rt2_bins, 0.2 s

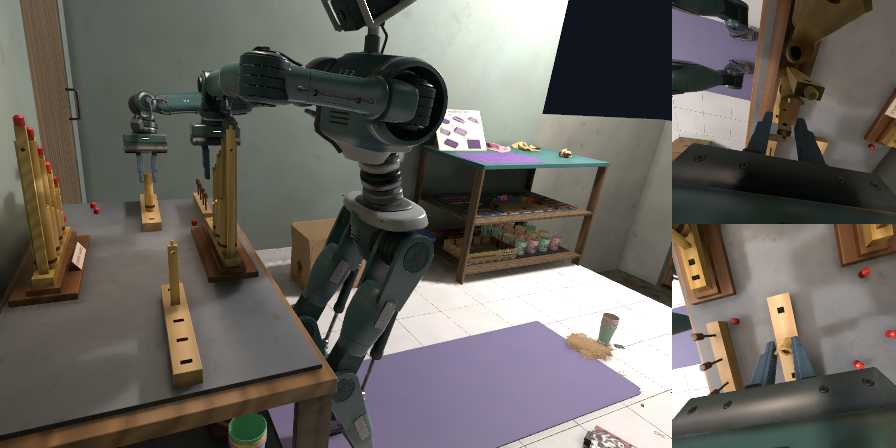R 550 -278 135, 0 34 -94, 100 1 0, 20. L 397 -58 197, 0 0 -100, 100 1 0, 31. Base. Camera 563 1011 456, -40 -85 -33, -91 40 8

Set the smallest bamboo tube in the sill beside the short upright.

0 127 128 143 128 128 128 255 129 129 146 128 128 128 175 128 128 128
